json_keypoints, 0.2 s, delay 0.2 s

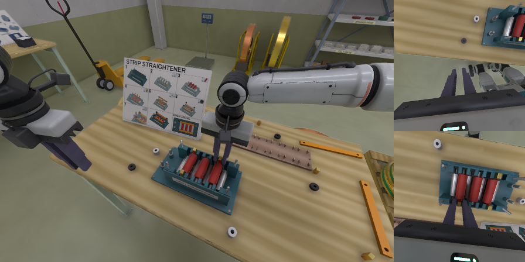R 445 -43 92, 0 0 -100, 32 95 0, 18. L 332 329 178, 0 0 -100, -7 -100 0, 18. Base. Camera 150 8 517, 70 7 -72, 10 -100 0
{"right": {"points": [445.2, -43.3, 211.6, 438.8, -61.0, 91.6, 450.8, -24.9, 91.7]}, "left": {"points": [331.9, 329.3, 298.0, 330.5, 309.8, 178.1, 333.2, 347.7, 177.9]}, "base": [0.0, 0.0, 0.000]}

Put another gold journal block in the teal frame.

{"right": {"points": [445.2, -44.0, 218.1, 438.9, -61.7, 98.1, 450.8, -25.6, 98.2]}, "left": {"points": [331.9, 329.2, 298.1, 330.5, 309.7, 178.2, 333.1, 347.6, 178.0]}, "base": [-0.2, -0.1, 0.000]}
